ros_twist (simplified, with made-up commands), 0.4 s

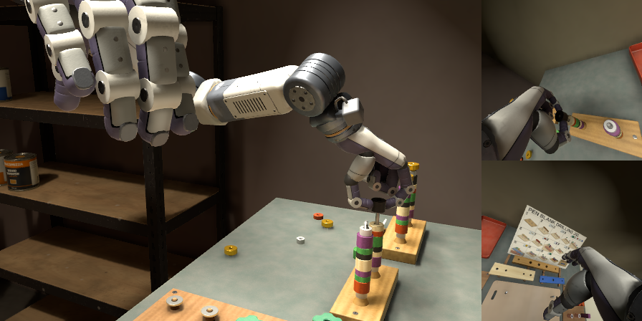R 633 53 355, 0 0 -100, 100 0 0, 96, tips 15 -12 123, 21 106 124, 4 106 125, -13 107 122, -28 104 102. L 536 541 132, 1 -1 -100, -56 -83 0, 8, tips 18 -30 106, 18 -62 108, 7 -45 63, -10 -43 56, -22 -42 51. Camera 870 -72 387, -70 67 -25, 69 72 0

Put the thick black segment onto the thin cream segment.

right_twist: {linear: {x: 0.000, y: 0.000, z: 0.000}, angular: {x: 0.00, y: 0.00, z: 0.00}}
right_gripper: {position: 0.096}
right_thumb: {thumb_x: 0.000, thumb_y: 0.000, thumb_z: 0.000}
right_index: {index_x: 0.000, index_y: 0.000, index_z: 0.000}
right_middle: {middle_x: 0.000, middle_y: 0.000, middle_z: 0.000}
right_ring: {ring_x: 0.000, ring_y: 0.000, ring_z: 0.000}
right_little: {little_x: 0.000, little_y: 0.000, little_z: 0.000}
left_twist: {linear: {x: 0.002, y: 0.000, z: -0.046}, angular: {x: -0.14, y: -0.21, z: 0.00}}
left_gripper: {position: 0.000}
left_thumb: {thumb_x: 0.000, thumb_y: 0.000, thumb_z: 0.000}
left_index: {index_x: 0.000, index_y: 0.000, index_z: 0.000}
left_middle: {middle_x: 0.000, middle_y: 0.000, middle_z: 0.000}
left_ring: {ring_x: 0.000, ring_y: 0.000, ring_z: 0.000}
left_little: {little_x: 0.000, little_y: 0.000, little_z: 0.000}
